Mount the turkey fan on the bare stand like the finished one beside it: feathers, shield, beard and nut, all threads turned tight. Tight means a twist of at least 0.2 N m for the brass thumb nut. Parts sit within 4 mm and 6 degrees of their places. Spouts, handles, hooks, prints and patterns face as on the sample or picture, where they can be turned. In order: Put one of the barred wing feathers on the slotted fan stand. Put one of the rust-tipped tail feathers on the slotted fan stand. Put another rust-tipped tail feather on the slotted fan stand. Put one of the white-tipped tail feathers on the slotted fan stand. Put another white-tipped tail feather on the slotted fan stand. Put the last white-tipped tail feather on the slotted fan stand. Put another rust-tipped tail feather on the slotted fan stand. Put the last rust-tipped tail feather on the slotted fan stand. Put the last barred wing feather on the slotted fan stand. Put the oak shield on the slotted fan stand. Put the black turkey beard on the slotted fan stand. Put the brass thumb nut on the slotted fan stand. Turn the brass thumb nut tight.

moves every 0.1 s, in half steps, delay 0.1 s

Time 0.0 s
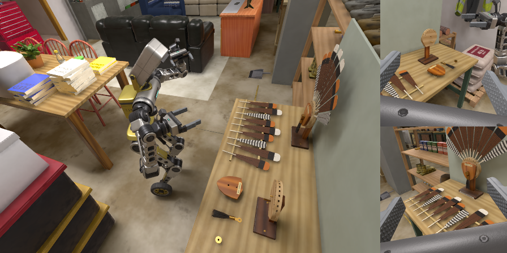C546 R484642406586507551551489415110e421709380 L471638522532507406406513469110e456698608

hold
R500496500 L500496500
R500486500e500486500 L500486500e500486500
R500472500e499472502 L500472500e498472499
R500458500e500458500 L500458500e500458500
R500450500e499450496 L500450500e504448501
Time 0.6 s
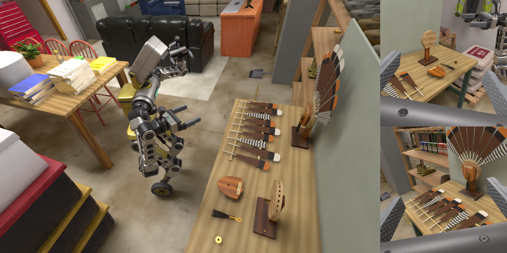C546 R484638406586507551551489415110e421705379 L471634522532507406406513469110e456695608

R500450500e499450496 L500450500e504450501
R500454500e501454498 L500454500e502454501
R500458500e500458500 L500458500e500458500
R500460500e499462502 L500462500e500462500
R500460500e500460500 L500460500e500460500
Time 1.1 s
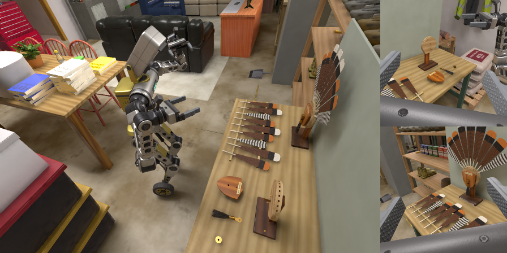C546 R484625406586507551551489415110e421692379 L471621522532507406406513469110e457681608

R500462500e500462500 L500460500e500460500
R500462500e500462500 L500462500e500462500
R500462500e500462500 L500464500e500464500
R500464500e501464503 L500464500e500464500
R500470500e500470506 L500470500e496470499
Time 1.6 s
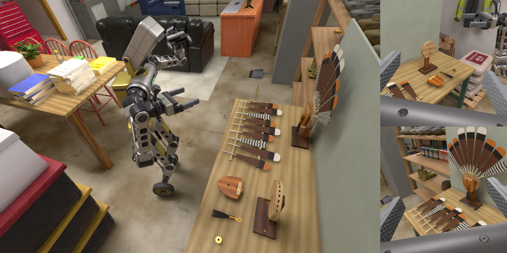C546 R484614406586507551551489415110e421681378 L471610522532507406406513469110e457671608

R500480500e499482508 L500480500e494482498
hold
L500500500
hold
hold
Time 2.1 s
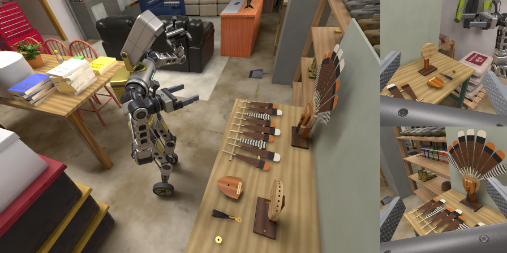C546 R484611406586507551551489415110e421677380 L471607522532507406406513469110e456667607

hold
R500500500 B500500499
B500500492
B500500482
B500500472
R499500497 B500500463
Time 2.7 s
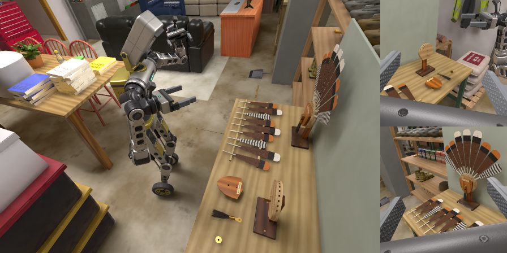C546 R480610403588507548548489413110e418677379 L472607519529507405405513472110e459667606

L501500498 B500500453
B501500445
R498500499 B501500438
B500500432
R498500499 L498498499 B500500428
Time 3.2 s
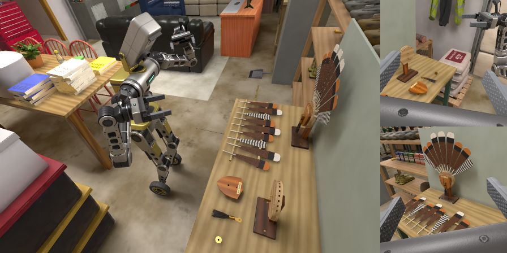C546 R459611387595507529530489405110e395677377 L475607503509507401401513492110e478666592

B500500425
B501500422
B501500421
B500500422
L500500500 B500500424
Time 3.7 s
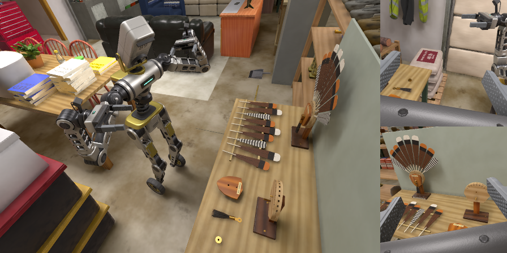C546 R424611373600507500501489401110e360677382 L472606479480507402403513521110e501666564

B501500428
B501500433
B500500439
B500500446
B500500454
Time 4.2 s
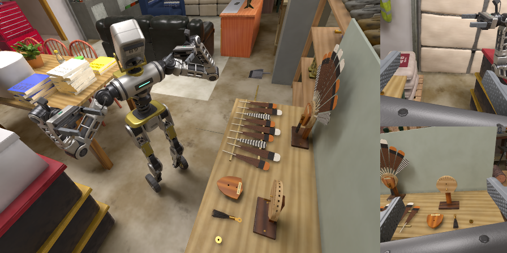C546 R390611370596507474475489404110e330677395 L464607460455507411412513545110e515666533

L502500501 B500500462
R503500499 B500500472
B500500483
R504498501 L501500503 B501500493
B506500500
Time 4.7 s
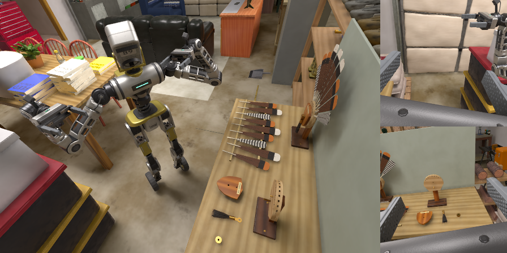C546 R376611371593507463464489407110e318677404 L460606452445507416417513555110e518666517

R503500499 B515500504
B526500507
B537500509
B547500511
B554501513
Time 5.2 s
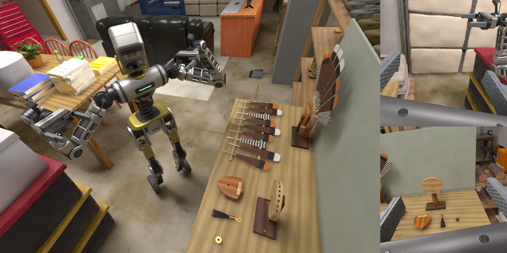C546 R387610360594507466466489406110e325677394 L468606444448507415416513553110e524666511

B560501515
B564501515
B565501516
B564501516
B561501515
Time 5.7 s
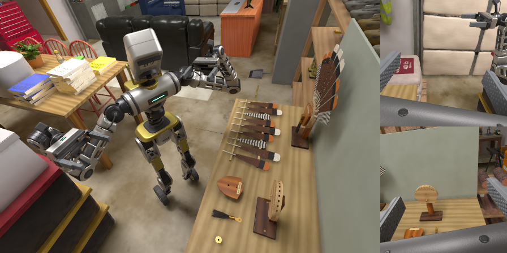C546 R415611332595507471472489405110e351677364 L492607420453507412413513548110e543666491

B557501514
B550501512
B542500510
B532500508
B521500506
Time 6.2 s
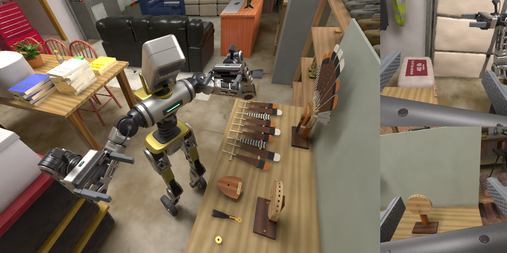C546 R440611310597507476477489403110e375677338 L512607402457507410411513544110e561666475

B510500503
hold
hold
hold
hold
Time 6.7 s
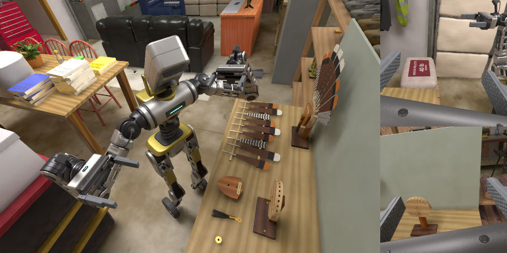C546 R443610308597507476477489403110e380677333 L515606400457507410411513543110e564666472

L500498479508500501500
L497496457518500502500
L495496431525500506500
L490500413532500510500
L486510405533502515500
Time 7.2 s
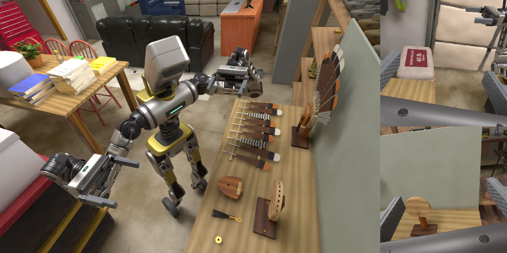C546 R443610308597507476477489403110e380677333 L514606389457519412411503545110e567657466

L479520407531504520500
L472536422523506526500
L465550438514510530500
L464562461504512533500
L462566480495514534500e473600500
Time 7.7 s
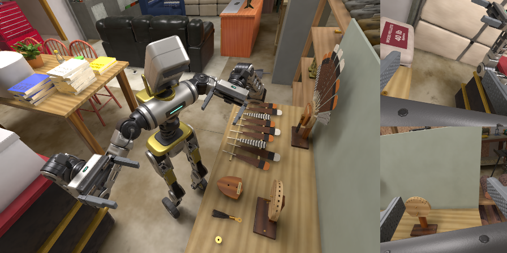C546 R443610308597507476477489403110e380677333 L506615368445527421417473549110e565654447

L463568499490518532500e464612516
L466568508486518529500
L473570512485512529500
L481570515483508526500
L491574514484504522500
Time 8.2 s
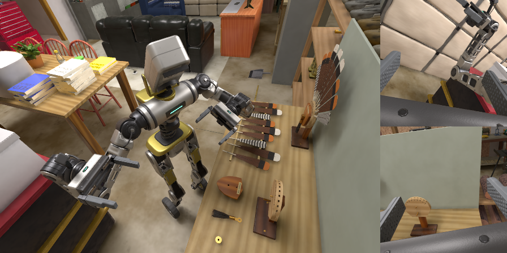C546 R443610308597507476477489403110e380677333 L497634368430500428435458563110e555683453

L499578510485498520460
L511582506487492521460
L520584502490486520460
L530590499493478521470
L537594495498474520500
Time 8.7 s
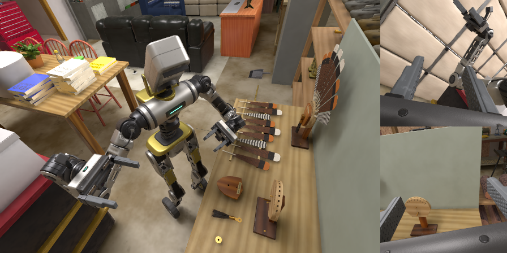C546 R443610308597507476477489403110e380677333 L500656370438478425439453564040e534704471

L543596497502472521500
L546596500505472523500e403524541
L544596506510472522500
L545596510512472523500
L545594516516474524500
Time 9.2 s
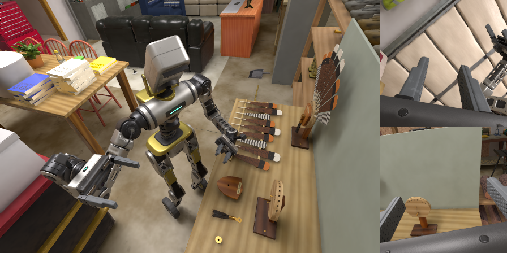C546 R443610308597507476477489403110e380677333 L512682370466471411436437545040e508712485

L543592522520476523500
L543588529522480522500
L540584534525482521500
L538578539529482520500
L536574545532484517500
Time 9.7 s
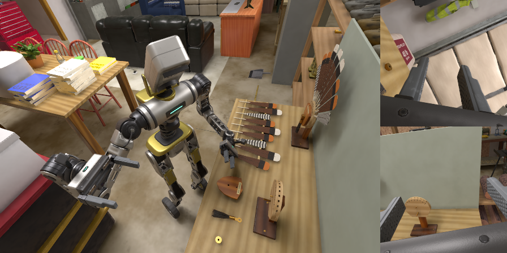C546 R443610308597507476477489403110e380677333 L524707378490487401445418517040e496710495

L531568548531486514500
L528564551532488512500
L527558555534490511500
L524552556537490510500e579436561
L518540550532492506500e599426551
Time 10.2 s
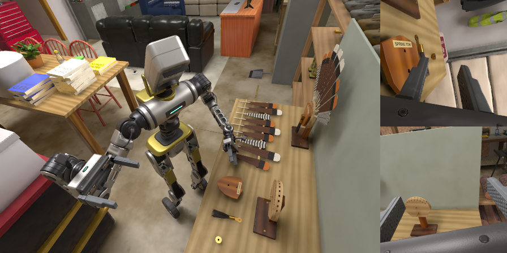C546 R443610308597507476477489403110e380677333 L533725392502518402455412483040e505700510

L512528542526494504500
L513526540523494505500e649392507
L518530554529494503500e621390490
L519534565535492501500e591400485
L520532569540492500500
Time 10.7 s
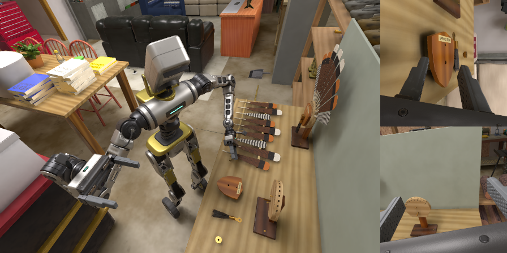C546 R443610308597507476477489403110e380677333 L537733405507544410460419457040e538674516

L517530571540492498500
L516526570539492498500
L512522569537494497500
L511518571537494495500
L510516573537494495500
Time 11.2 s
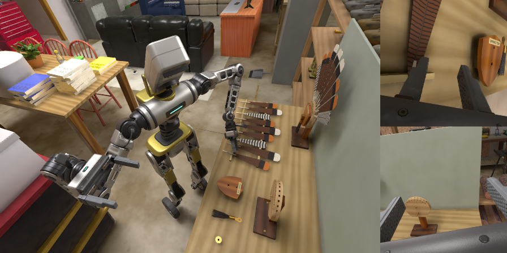C546 R443610308597507476477489403110e380677333 L542741426516575435462444426040e550652514

L509512572538494493500
L509510570537492491500
L511508571537492491500
L510506568534494492500
L504502541521496494500
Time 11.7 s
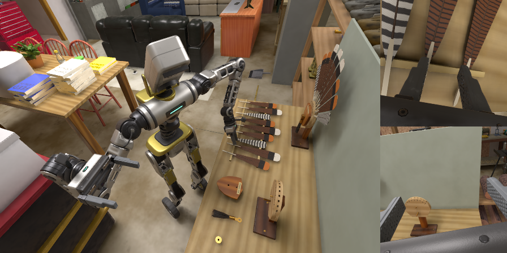C546 R443610308597507476477489403110e380677333 L544743444525589463464473411040e551645514

hold
L500500500
hold
L501500504503500499500
L503500530514498494500
L508500555526496490500
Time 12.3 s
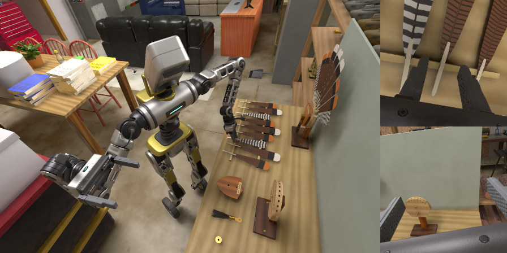C546 R443610308597507476477489403110e380677333 L545743448528591469465480409040e551644514

L508500555526494490500
L506498542519496492500
L502498521510498495500
hold
hold
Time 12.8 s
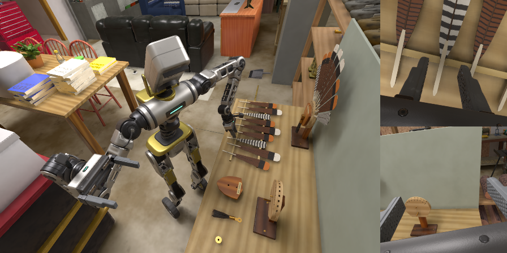C546 R443610308597507476477489403110e380677333 L546743459536593487467500406040e551643514

hold
L500510500500500500480
L500524500500502500500
L498538499500504500500
L498546499
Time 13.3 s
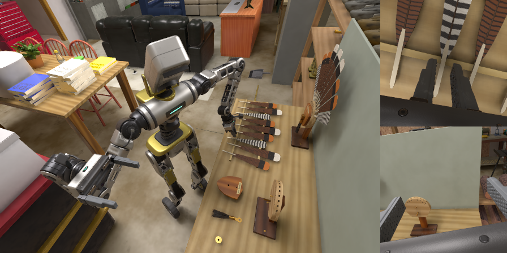C546 R443610308597507476477489403110e380677333 L546745459536592487467500406020e550646514

L498538499499502497500
L498526499
L500514500
L500506500
hold
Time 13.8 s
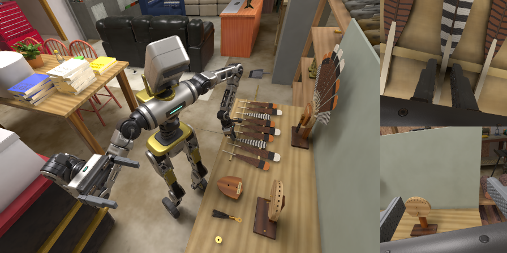C546 R443610308597507476477489403110e380677333 L546754459537592486465500406020e549654515

hold
L500500500500500500480
hold
hold
hold
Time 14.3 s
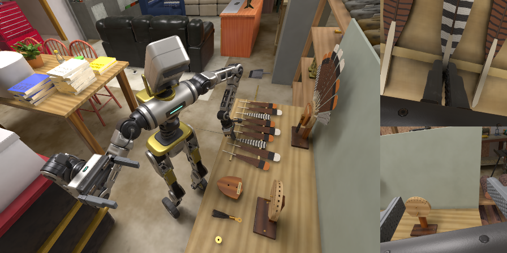C546 R443610308597507476477489403110e380677333 L546754459537592486465500406006e549654515

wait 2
L500488500
L501476498
L503466490501502496500
L506462481502506488500
L510466463502510480500
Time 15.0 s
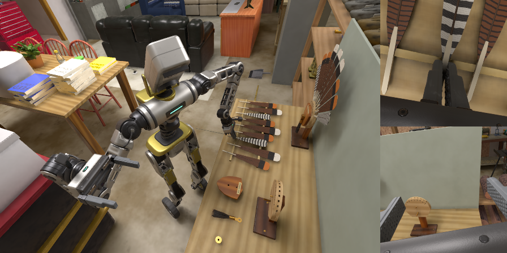C546 R443610308597507476477489403110e380677333 L546749458539591486464501407006e549651514

L511472445503512471500
L512476435502514467500
L514478431503516465500
L512476430503516463500
L510474428503514463500
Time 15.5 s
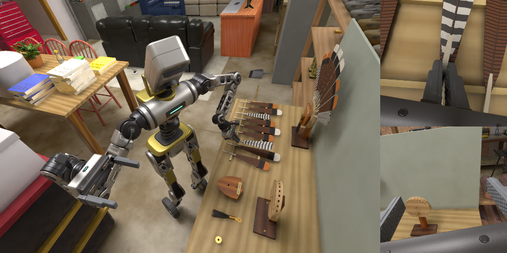C546 R443610308597507476477489403110e380677333 L549741442561577482454515412006e546667512

L511474426503514465500
L510474423503516465500
L508472423505516466500
L507470420503516465500
L505470418503516465500
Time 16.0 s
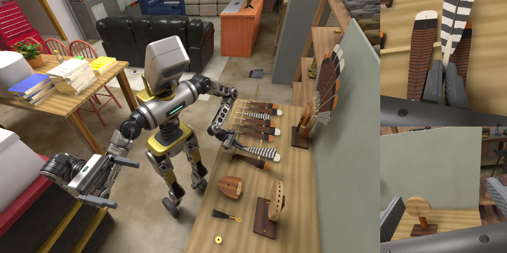C546 R443610308597507476477489403110e380677333 L552734421580554474451534420006e541689500

L502468415503516465500
L501466412503516465500
L500464408505516466500
L499462405505518466500
L496460402503518465500
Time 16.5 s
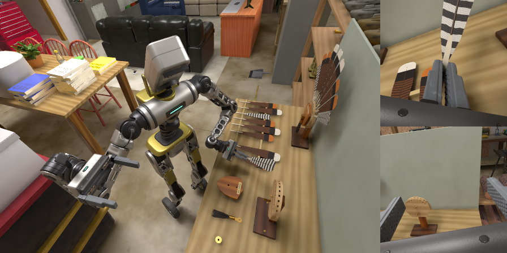C546 R443610308597507476477489403110e380677333 L552724396589526462454553429006e538700482

L493458397502516467500
L490458392502516467500
L488456393504514468500
L487456395503514471500e499492416
L485456395502514473500
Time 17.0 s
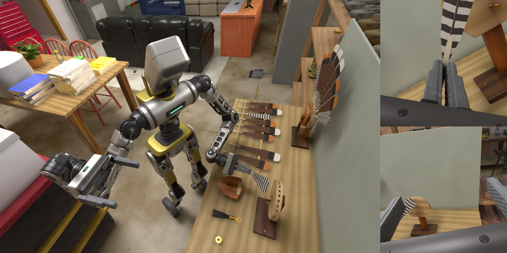C546 R443610308597507476477489403110e380677333 L549712368587499450464568436006e536703460

L483456396503512476500
L478456397503512478500
L478456397502510480500
L478456398502510482500
L477456402502508486500
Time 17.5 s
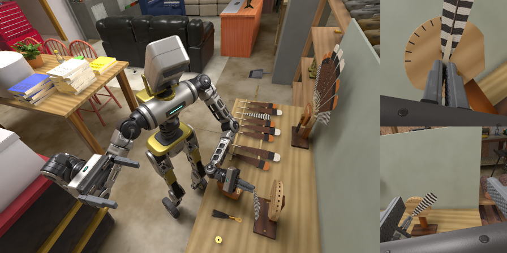C546 R443610308597507476477489403110e380677333 L543700339579481442474576441006e533699437

L479464422501506490500
L484476445502504494500
L492490472
L501496492
hold
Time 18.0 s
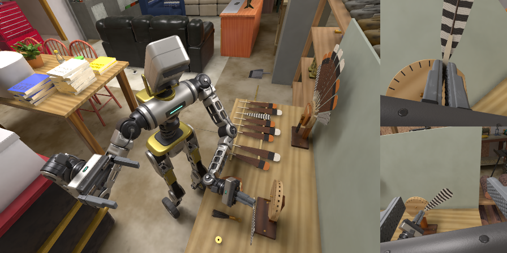C546 R443610308597507476477489403110e380677333 L539693323575476438478579443006e526693422

hold
hold
hold
L499502502
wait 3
L505490485
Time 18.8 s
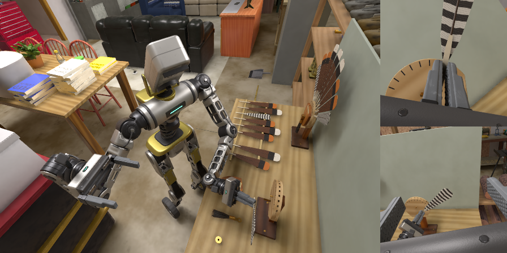C546 R443610308597507476477489403110e380677333 L539693323575477438477579443006e526694423

L512480468
L522468450
L531460436
L540462435
L546468441
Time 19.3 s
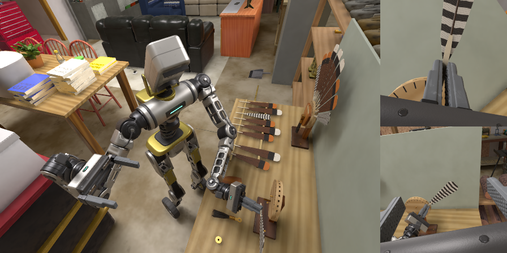C546 R443610308597507476477489403110e380677333 L544686313575476439478579442006e524688415

L542480461
L533494481
L521504498
L512508508
L506510513
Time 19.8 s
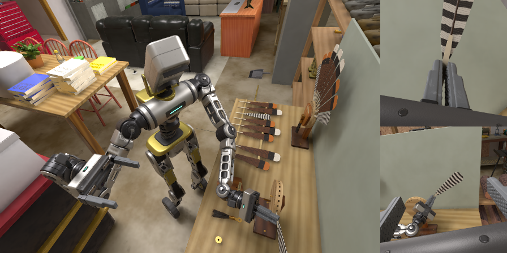C546 R443610308597507476477489403110e380677333 L553682304575477438477579443006e522680408

L505510512
hold
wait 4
L498498499
hold
hold
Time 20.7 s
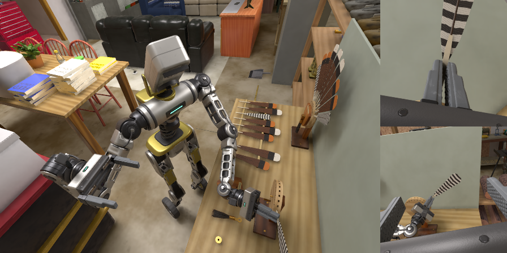C546 R443610308597507476477489403110e380677333 L554684306575477438477579443006e524682410

hold
L503508509
L506516521499500497500
L508524528
L507522525500500500500
L505516518
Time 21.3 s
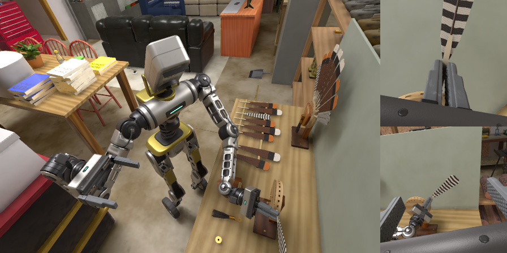C546 R443610308597507476477489403110e380677333 L556687310575475438478579442006e526684413

L501508511500500500510
L499504504500500500507
hold
L502500501
hold
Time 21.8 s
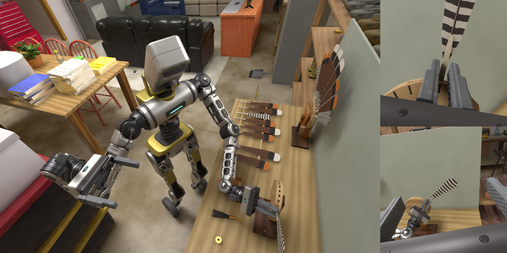C546 R443610308597507476477489403110e380677333 L556689312575476438478579443013e528686415

hold
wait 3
L486500504
L471500512
L462508526499500502500
L465518543498496506527e508522528
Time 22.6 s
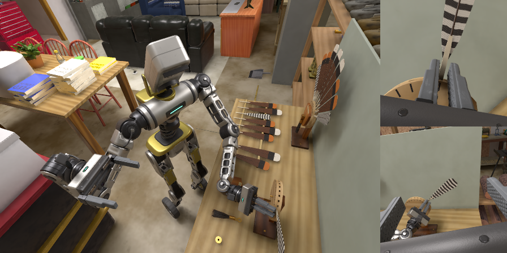C546 R443610308597507476477489403110e380677333 L553689313575476438478579443013e528687416

L482538563498494512500
L502552580498492518500
L513560590498490520500
L516560595497490522500
L515560597497490522500
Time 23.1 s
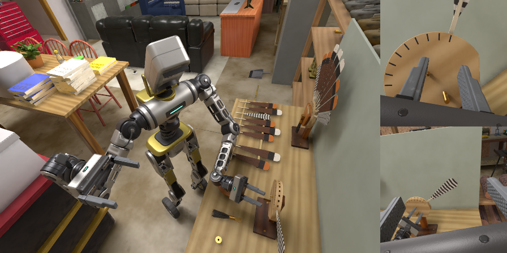C546 R443610308597507476477489403110e380677333 L550700332581485443471575440040e531696430

L515558599495490523500
L515558599497488524500
L514556601497488524500
L512552602496488526500
L509550604496486526500
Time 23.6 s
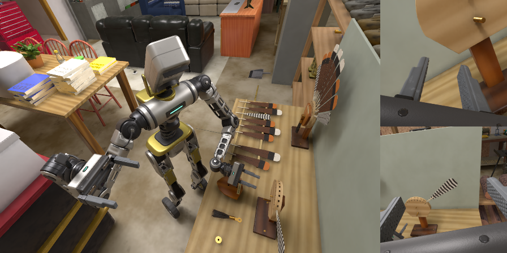C546 R443610308597507476477489403110e380677333 L554716359587503451461565435040e535703452

L506548605496486526500
L508546606497486529500
L506544607497486530500
L505540609497486530500e511476583
L503538610497486530500
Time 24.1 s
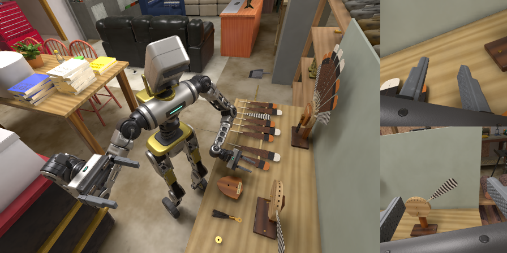C546 R443610308597507476477489403110e380677333 L557729389589526461454551428040e536703475

L501536609497486530500
L499534609497486530500
L498528611496484532500
L496526612495484534500
L494524611495486534500
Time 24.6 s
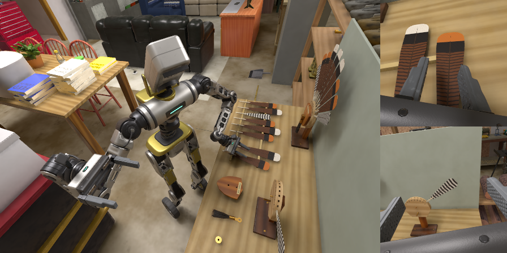C546 R443610308597507476477489403110e380677333 L557738419581551472451534420040e540690499

L494520611496484532500
L492516611495484534500
L490512610495484534500
L489508608497484535500
L487506607497484535500
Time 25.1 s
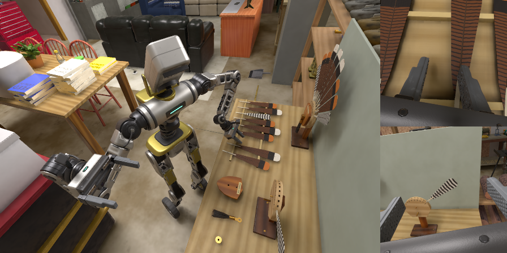C546 R443610308597507476477489403110e380677333 L555743450564574479455515412040e547662514

L488504603495484534500
L488502582497486529500
L492500558498490520500
L497500530499496510500
hold
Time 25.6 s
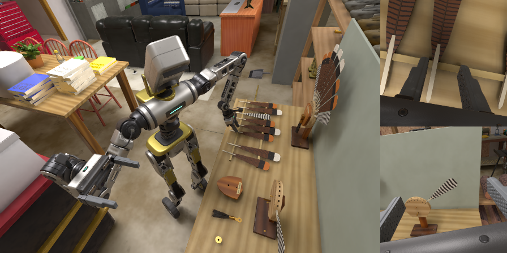C546 R443610308597507476477489403110e380677333 L553744474544588484464500407040e552634512

L500500500
hold
L500502500500500500480
L500516500
L500530500
L501540503
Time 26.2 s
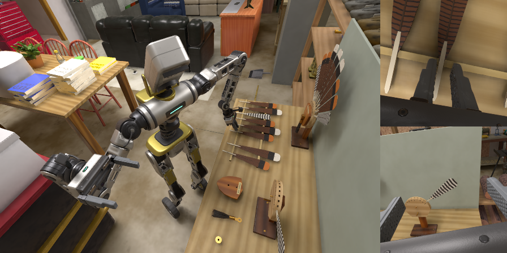C546 R443610308597507476477489403110e380677333 L552748475543589484465500407020e551636513

L501542503
L499528502
L500512500
L500504500
hold
